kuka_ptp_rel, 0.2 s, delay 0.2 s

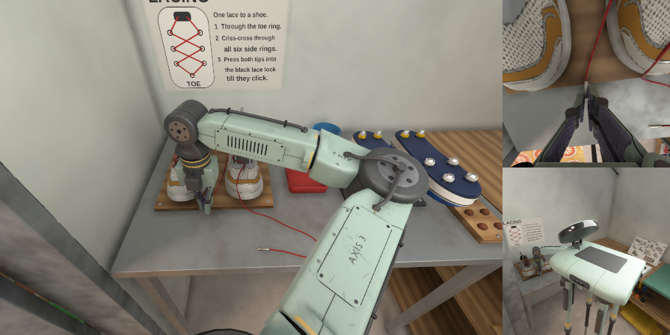R joints 63 98 -79 119 103 -95 -100, 638 -20 51, -1 0 -100, -39 -92 0, 5. Torso joints 599. Base. Head -17 41. Camera 237 -25 517, 72 -22 -66, -29 -96 0

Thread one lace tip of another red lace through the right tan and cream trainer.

PTP_REL {A1 -0.02, A2 -0.04, A3 -0.01, A4 -0.09, A5 -0.10, A6 -0.03, A7 -0.47}
GRIP(0.0)
